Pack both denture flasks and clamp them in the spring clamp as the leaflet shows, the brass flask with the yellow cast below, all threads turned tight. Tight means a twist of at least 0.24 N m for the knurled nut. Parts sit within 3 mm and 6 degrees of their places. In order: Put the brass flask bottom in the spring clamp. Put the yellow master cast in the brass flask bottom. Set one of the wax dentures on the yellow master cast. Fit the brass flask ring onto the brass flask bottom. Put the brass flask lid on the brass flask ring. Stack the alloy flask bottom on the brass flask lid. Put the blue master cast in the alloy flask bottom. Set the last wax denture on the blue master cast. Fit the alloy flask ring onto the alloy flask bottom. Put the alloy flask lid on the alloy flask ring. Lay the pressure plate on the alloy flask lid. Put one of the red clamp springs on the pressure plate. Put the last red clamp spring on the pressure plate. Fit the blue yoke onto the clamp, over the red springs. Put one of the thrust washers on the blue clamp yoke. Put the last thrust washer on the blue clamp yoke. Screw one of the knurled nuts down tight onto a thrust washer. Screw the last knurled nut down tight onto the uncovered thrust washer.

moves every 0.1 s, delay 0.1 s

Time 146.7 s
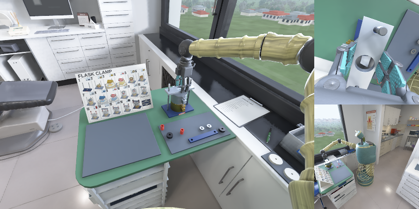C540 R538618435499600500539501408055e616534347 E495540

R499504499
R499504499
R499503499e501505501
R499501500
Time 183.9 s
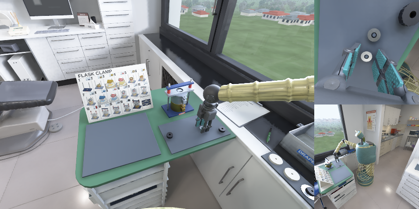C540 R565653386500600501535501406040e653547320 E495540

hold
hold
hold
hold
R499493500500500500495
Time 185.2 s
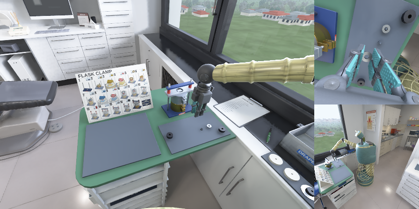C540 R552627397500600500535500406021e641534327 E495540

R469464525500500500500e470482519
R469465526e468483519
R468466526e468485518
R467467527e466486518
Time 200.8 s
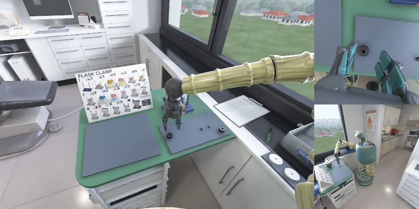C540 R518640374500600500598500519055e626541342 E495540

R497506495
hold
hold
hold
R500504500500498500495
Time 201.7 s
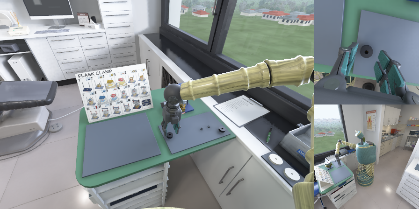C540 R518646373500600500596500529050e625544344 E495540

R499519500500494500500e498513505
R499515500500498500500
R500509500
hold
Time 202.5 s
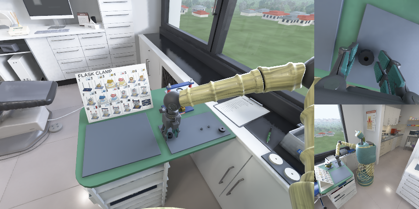C540 R518654373500600500593500537045e624548346 E495540

R500500500
hold
hold
R500500500500500500493
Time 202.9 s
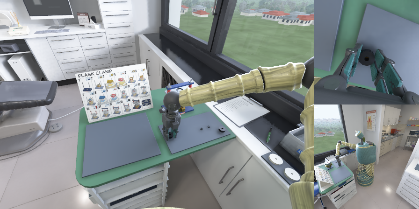C540 R518654373500600500593500537032e624548346 E495540

R499500500500500500504
hold
hold
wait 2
R500493500
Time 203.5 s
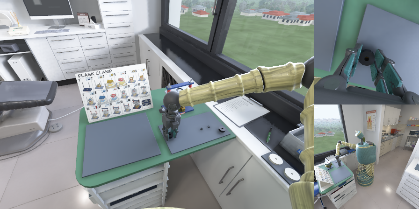C540 R518654373500600500593500537032e624548346 E495540

R500484501
R500472506e505489494
R500462514e504486493
R501457522e501483494
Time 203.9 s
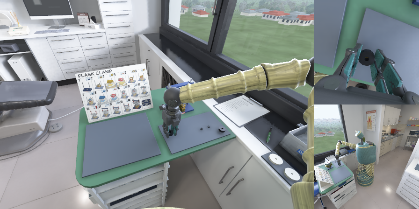C540 R518645375499600500593500537032e625543344 E495540

R501455528e498482495
R501456531e495483497
R501458533e494485498
R501459534e492487500
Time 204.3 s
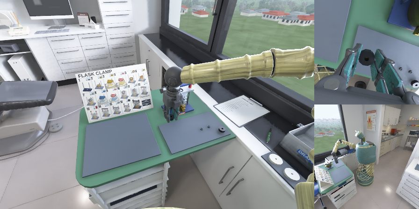C540 R518625388499600500593501537032e624535342 E495540

R500460535e491488501
R501460536e489488502
R501462536e487489504
R501463538e485490505
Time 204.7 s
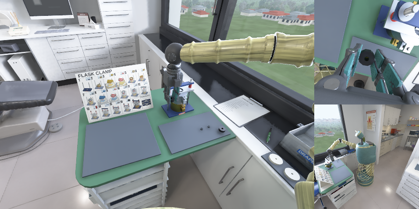C540 R519607404499600499593501537032e620530343 E495540

R501468538e483491506
R501478533e485495507
R500489525e488499507
R500502514
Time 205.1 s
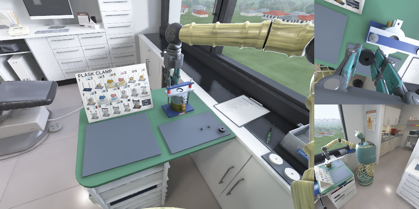C540 R520595419499600499593501537032e613528346 E495540

R500509505
R500507501
hold
hold
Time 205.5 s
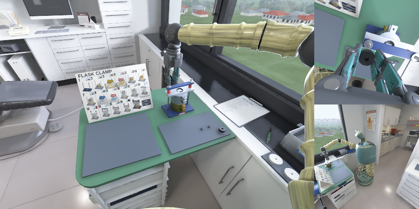C540 R520597422500600500593500537032e612529346 E495540

hold
R499500502
R498500504
R497500504
R497500504
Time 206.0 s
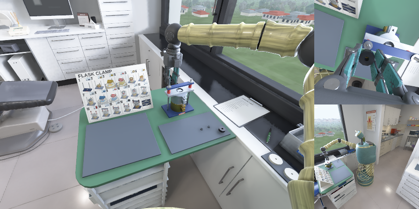C540 R519598423499600500593501537032e611529347 E495540

R498500504
R498500504
R497501504
R497502504
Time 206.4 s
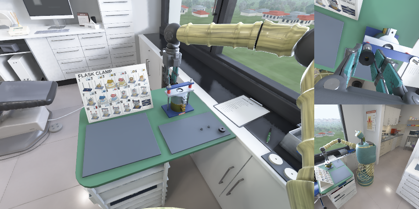C540 R518598425499600500593501537032e610530348 E495540

R498502503
R499502502
R500502501
R500503500
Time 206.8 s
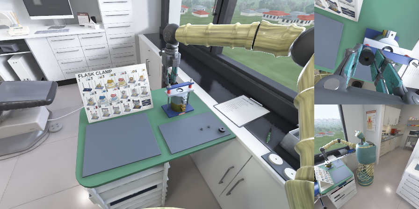C540 R518599426499600500593501537032e609530349 E495540

R500505499
R500506499
R500505500
R499505500
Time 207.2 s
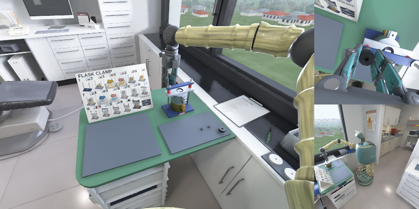C540 R518601426500600500593500537032e609531349 E495540

R499506499
R499505499e501504501
R499504500e501505501
R499503500e501504501
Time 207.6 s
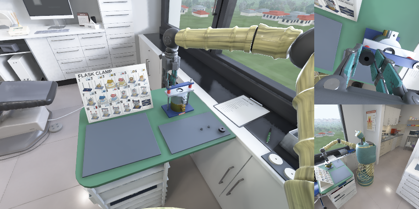C540 R518603426500600500593500537032e609532349 E495540

R499501499
R499499499
hold
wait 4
R499499499500508500492
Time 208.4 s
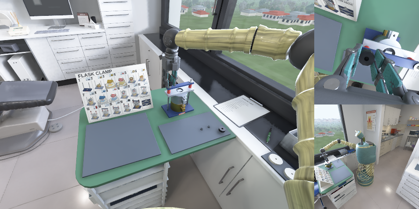C540 R518604426500600500593500537032e609532349 E495540

R499499499500519500500
R499500499500532500500
R499500499500544500500e496491498
R499500499500549500500
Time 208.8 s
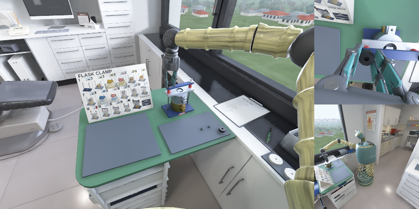C540 R518604426500600500600500500032e608529349 E495540

R499500499500550500500e494488497
R499500499500551500500
R499500499500552500500e493486497
R499500499500553500500
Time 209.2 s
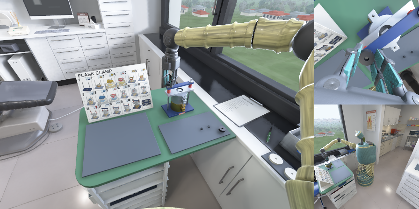C540 R518603426500600500571500430032e605523347 E495540

R499500499500552500500e492486497
R499500499500552500500
R499500499500552500500e490484496
R499500499500553500500
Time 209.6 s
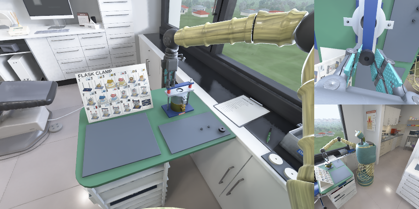C540 R518604426499600500498500400032e601516345 E495540

R499500499500553500500e488483495
R499500499499553500500
R499500499499552500500e486483495
R499500499500553500500
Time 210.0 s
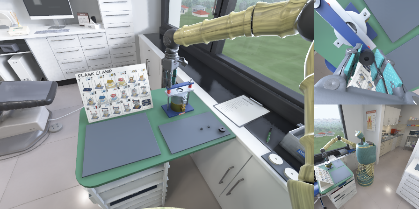C540 R518604426499600500426500433031e595508343 E495540

R499500499500553500500e483482494
R499500499499553500500
R499500499499552500500e480482493
R499500499500552500500
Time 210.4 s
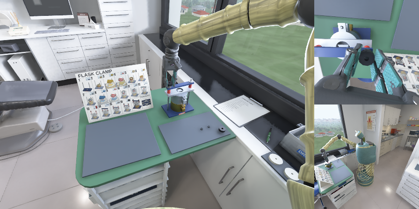C540 R518603426499600500400499507031e587500340 E495540

R499501499500553500500e476481493
R499501499500553499500
R500501499500552499500e473483492
R500501499499552500500
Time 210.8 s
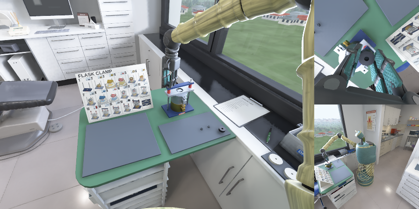C540 R518604426499600501437499577031e576492336 E495540

R500501499499553500500
R500501499499553499500e465485492
R500501499499553499500
R500501499499553499500e464488492
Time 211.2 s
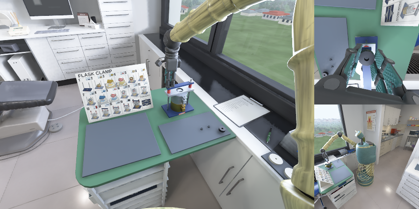C540 R518603426499600500512500599031e562485332 E495540

R500501499499551499500
R500501499499534499500
R500501499500513499500
Re500501500
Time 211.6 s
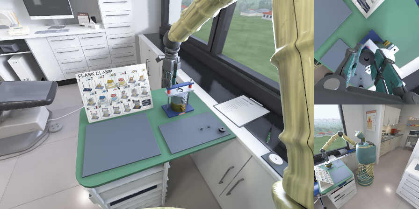C540 R518604426499600500567500574031e551482330 E495540

hold
hold
R500500500500500500500
hold
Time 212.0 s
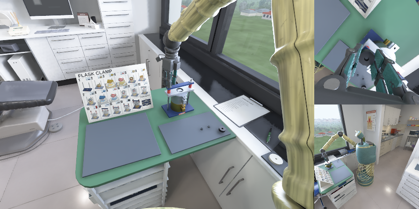C540 R518603426499600500568500573031e552482330 E495540

hold
hold
R500500500500499500512
R500500499500494500500
R500501499500486499500
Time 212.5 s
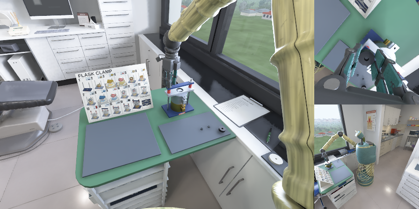C540 R518604426499600500565500576044e553482330 E495540

R500500499500469499500
R499500500500453500500e534510508
R500500500500447501500
R501500500499446500500e537515510
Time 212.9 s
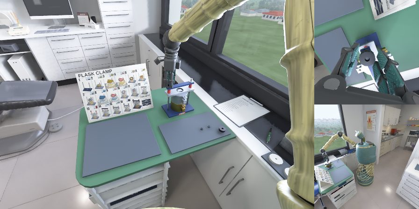C540 R518604426500600500508500600043e564486333 E495540

R499500500500447500500
R499500500500447500500e533517509
R500500499500446500500
R500500500500445500500
